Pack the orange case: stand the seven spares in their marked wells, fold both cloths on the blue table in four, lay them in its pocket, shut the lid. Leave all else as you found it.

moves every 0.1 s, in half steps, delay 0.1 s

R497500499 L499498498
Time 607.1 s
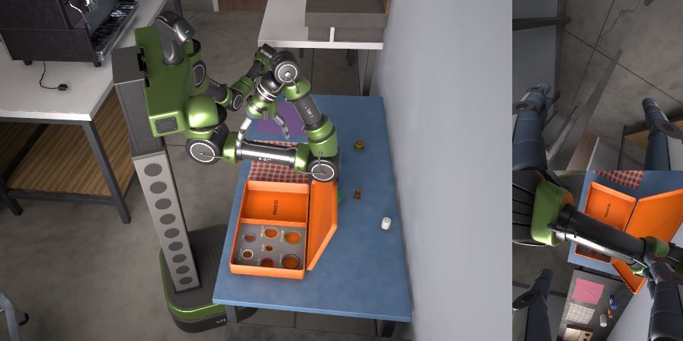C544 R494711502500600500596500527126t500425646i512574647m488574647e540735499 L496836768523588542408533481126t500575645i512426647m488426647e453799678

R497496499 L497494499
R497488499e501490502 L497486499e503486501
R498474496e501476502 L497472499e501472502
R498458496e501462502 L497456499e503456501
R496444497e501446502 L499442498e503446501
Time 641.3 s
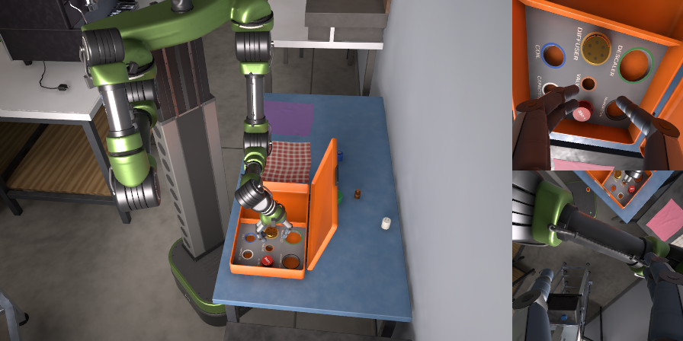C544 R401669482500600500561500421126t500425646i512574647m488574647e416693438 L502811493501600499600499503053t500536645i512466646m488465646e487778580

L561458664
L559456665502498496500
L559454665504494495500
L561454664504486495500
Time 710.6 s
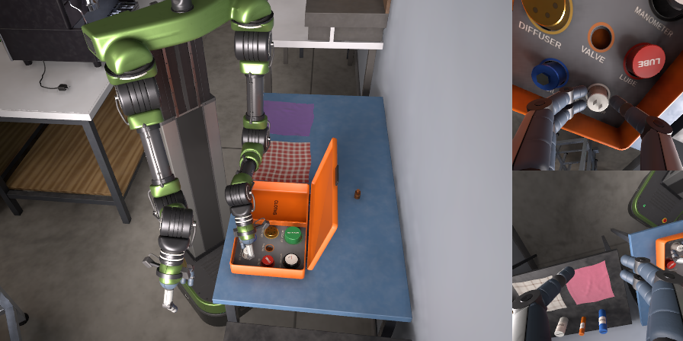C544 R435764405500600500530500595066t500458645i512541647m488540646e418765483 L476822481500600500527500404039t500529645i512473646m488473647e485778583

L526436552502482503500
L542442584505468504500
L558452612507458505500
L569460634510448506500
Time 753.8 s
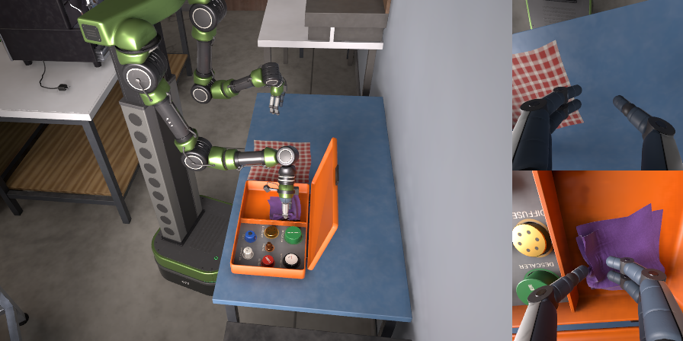C544 R513822525500600500511500599026t500478646i512521646m488521646e430775557 L510801660500600500541500591045t500531646i512469647m488469647e427778669

R493438536500476500500 L515518436504544502500
R491460554500464500500 L516524422504562502500
R488474580500448500500 L514526420502576502500
R486478600500434500500 L508528426500582502500
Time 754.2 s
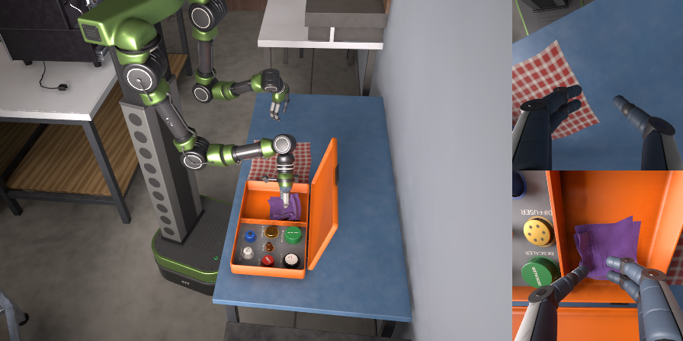C544 R512813532500600500494500600025t500478646i512521646m488520646e427776559 L513805649499600503566498575045t500531646i512469647m488469647e429779671

R484482614500424498500 L501526438498584502500
R483486620500420498500 L497526448496584500500
R483492622502418500500 L495526454496584500500
R483498624502418500500 L495526458494582500500
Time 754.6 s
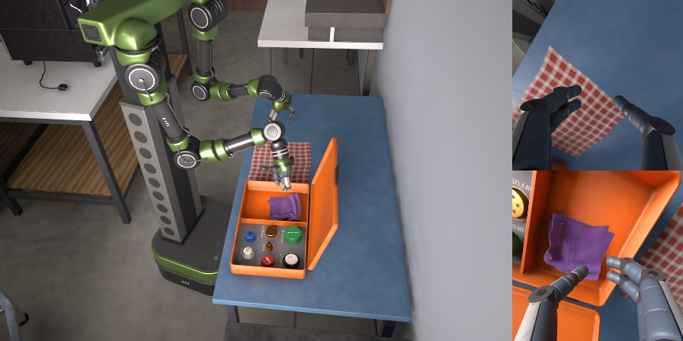C544 R510810551500600499453501588025t500478646i512521646m488520646e418778563 L513809639499600503593500537045t500531646i512469647m488469647e426778674

R485506624502418500500 L495528458496580500500
R485514620500418500500 L497528462496574498500
R484520610500424500500 L497534470496558498500
R486524596502434498500 L498538480496540498500
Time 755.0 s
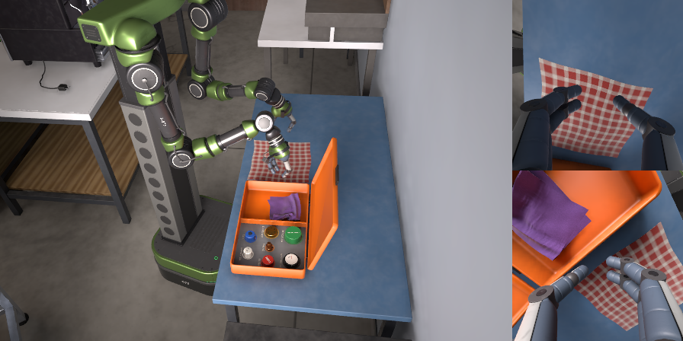C544 R508812570500600499419500559025t500478646i512521646m488520646e412779565 L513814633500600501600500497045t500531646i512469647m488469647e423777676

R487532570502452498500 L496532490
R491534544502470500500
R494528522502486500500
hold
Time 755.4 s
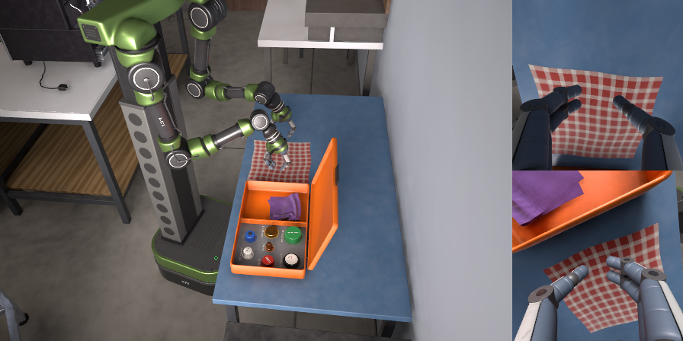C544 R506817579500600499409500541025t500478646i512521646m488520646e409779565 L513818632500600500599500488045t500531646i512469647m488469647e421776676

L498500500500500500500
hold
L498498500
hold
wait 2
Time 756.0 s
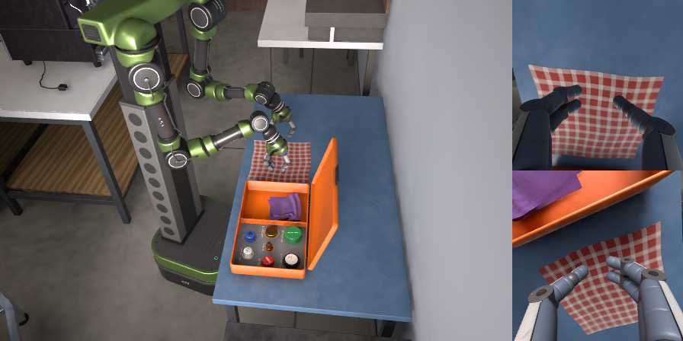C544 R506818580500600500408500540025t500478646i512521646m488520646e408779565 L513818632500600500599500487045t500531646i512469647m488469647e421776676

R498516500t500495499i500505500m500506500 L498516500500498500500t500498500i500501500m500501500
R498534502t500495499 L498534502500496500500t500493498i500505499m500505499
R498554502t500495500 L498554502500494500500t500496500i500504500m500503500
R498562502 L498562502t500494499i500505499m500504500
R498556502 L498556502t500488497i500510498m500509498
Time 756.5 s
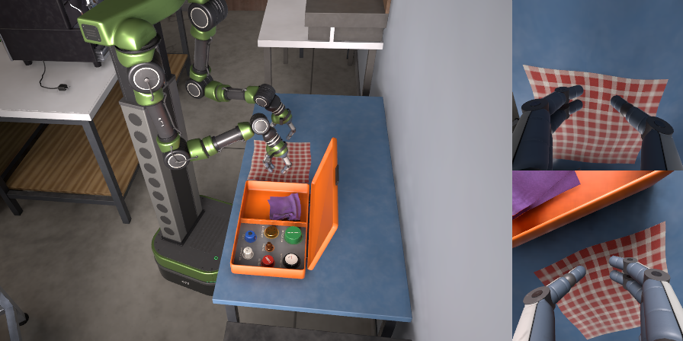C544 R506824580500600500408500540035t500473645i512525646m488525646e407779565 L513824632500600500599500490037t500527645i512473647m488472646e421776677

R498542500 L498542502t500498500i500502500m500501500
R498524500 Lt500504501i500499501m500500501
L498510500i500496501
hold
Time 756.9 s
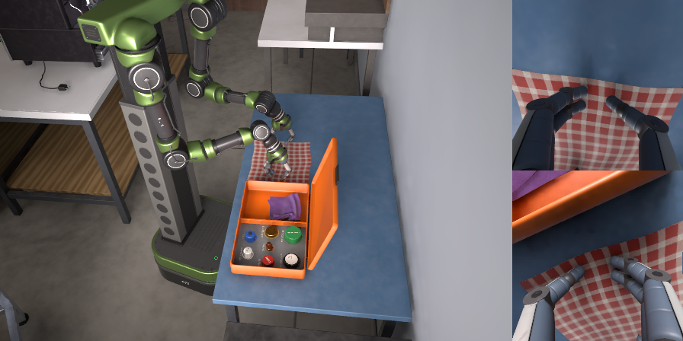C544 R506830580500600500408500540036t500473645i512526646m488526646e407779564 L513830632500600500600500490031t500524645i512477646m488475646e421776677

Lt500503501i500497501m500498501
Lt500503501i500497501
Li500496501
Rt500501500 Lt500502501i500498501m500499501
R498504500t500505500i500496500m500496500 Lt500496500i500504500m500504500
L498504498m500505500
